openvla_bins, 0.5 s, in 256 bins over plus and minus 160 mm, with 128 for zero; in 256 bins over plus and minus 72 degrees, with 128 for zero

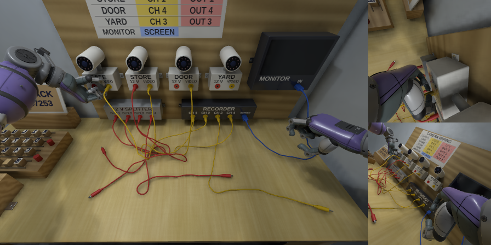R 308 52 434, -21 40 89, -43 -86 29, 12, tips 17 28 107, 17 67 108, 6 43 74, -10 40 66. L -284 -130 576, 89 -18 41, 18 -69 -70, 3, tips 15 -34 106, 18 -59 109, 7 -45 63, -10 -43 56. Base. Head 0 43. Camera 515, 0 -74 -68

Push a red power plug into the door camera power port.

128 128 128 128 128 128 33 128 128 128 128 128 128 128 128 128 128 128 128 117 152 76 129 134 137 37 129 133 128 127 123 128 128 128 135 128 130 136 128 128 128 128 128
